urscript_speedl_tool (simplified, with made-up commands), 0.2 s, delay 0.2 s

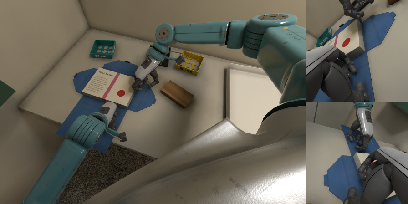R -27 506 358, 4 99 -16, -88 -4 -47, 23, tips 17 20 106, 16 74 108, 6 44 74. L -154 549 233, 0 100 5, 0 5 -100, 11, tips 17 -28 106, 17 -66 108, 6 -43 74. Base. Head -29 60. Camera 546, 0 87 50, 100 0 0

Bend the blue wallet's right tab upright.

right: speedl(in_tool([0.052, 0.006, 0.031, 0.12, 0.07, -0.68]), a=5)
right: rq_move(193)
right: set_thumb([0.000, 0.000, 0.000])
right: set_index([0.000, 0.000, 0.000])
right: set_middle([0.000, 0.000, 0.000])
left: speedl(in_tool([0.000, 0.000, 0.000, 0.00, 0.00, 0.00]), a=5)
left: rq_move(226)
left: set_thumb([0.000, 0.000, 0.000])
left: set_index([0.000, 0.000, 0.000])
left: set_middle([0.000, 0.000, 0.000])
set_base([0.000, 0.000, 0.00])
set_head([0.00, 0.00])
